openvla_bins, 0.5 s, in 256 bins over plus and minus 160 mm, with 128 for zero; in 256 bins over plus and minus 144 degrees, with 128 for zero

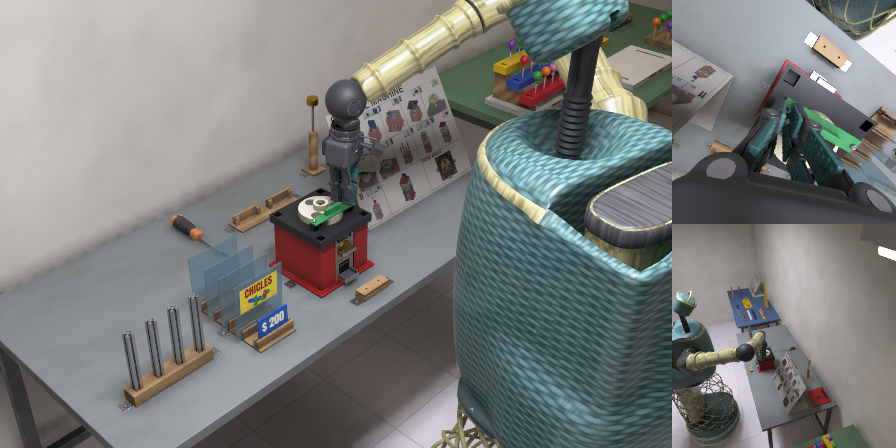R 17 -67 1925, -1 82 57, -49 49 -72, 8. Base. Camera 1191, 0 -83 -55

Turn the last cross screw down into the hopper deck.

131 126 131 128 148 141 1 128 128 128
